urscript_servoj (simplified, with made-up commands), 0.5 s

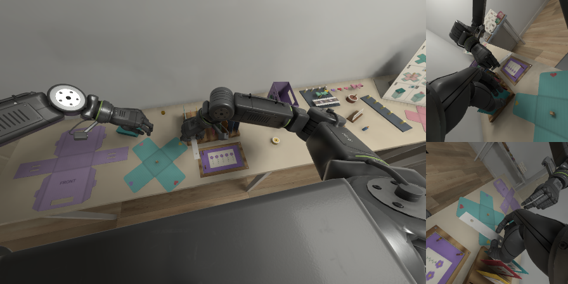R joints 55 35 -69 120 66 -65 -16, 404 4 961, 15 0 -99, 1 100 0, 8, tips 14 24 91, 16 52 92, 5 38 53, -8 36 47, -18 35 43. L joints 93 64 -104 111 126 -50 -72, 440 166 1004, 10 -14 -98, 16 98 -13, 11, tips 12 -27 105, 20 -51 106, 5 -51 105, -8 -34 55, -18 -33 50. Torso joints 768. Base. Head -12 60. Camera 119 -12 1421, 49 -10 -87, -20 -98 0
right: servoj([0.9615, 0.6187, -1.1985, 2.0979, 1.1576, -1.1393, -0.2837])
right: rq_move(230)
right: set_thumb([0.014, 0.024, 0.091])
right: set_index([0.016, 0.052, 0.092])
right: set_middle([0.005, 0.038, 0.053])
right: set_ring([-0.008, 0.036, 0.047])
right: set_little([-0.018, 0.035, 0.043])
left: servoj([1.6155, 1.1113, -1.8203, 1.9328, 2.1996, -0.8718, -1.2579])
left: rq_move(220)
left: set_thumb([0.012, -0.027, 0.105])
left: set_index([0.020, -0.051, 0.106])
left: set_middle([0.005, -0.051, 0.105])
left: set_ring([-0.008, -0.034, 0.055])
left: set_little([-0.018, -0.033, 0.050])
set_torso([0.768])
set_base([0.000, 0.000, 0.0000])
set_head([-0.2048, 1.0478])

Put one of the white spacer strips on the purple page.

right: servoj([0.8748, 0.5975, -1.2314, 1.8824, 1.2707, -1.0575, -0.4683])
right: rq_move(255)
right: set_thumb([0.015, 0.033, 0.086])
right: set_index([0.017, 0.044, 0.088])
right: set_ring([-0.008, 0.036, 0.046])
left: set_thumb([0.012, -0.028, 0.105])
left: set_ring([-0.008, -0.034, 0.054])
left: set_little([-0.018, -0.033, 0.049])
set_base([0.000, 0.000, -0.0001])
set_head([-0.2059, 1.0472])
